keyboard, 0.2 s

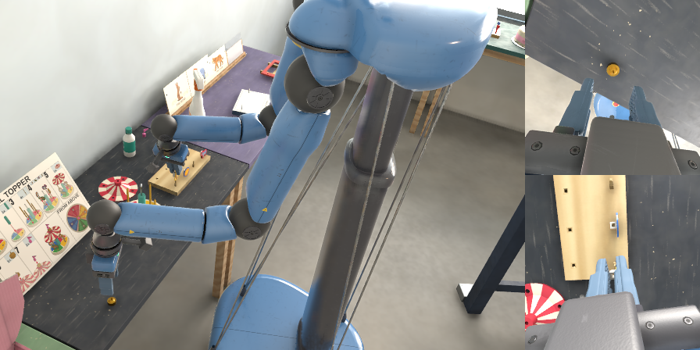R -149 1056 1314, 12 93 36, 96 -1 -28, 10. L -251 1049 845, -2 100 3, 0 -3 100, 46. Base. Camera 1141, 7 62 78, 99 -12 0

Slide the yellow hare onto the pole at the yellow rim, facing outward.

R> a5 r10 s8 k2 q8 x4
